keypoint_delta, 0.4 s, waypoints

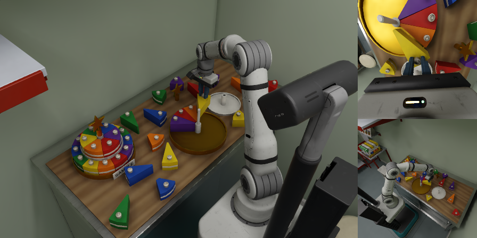R 112 893 1127, 0 100 0, -72 0 69, 18. Base. Camera 1941, 0 68 73, 100 0 0

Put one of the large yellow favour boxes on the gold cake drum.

R501510502499499500505500493 B500500500
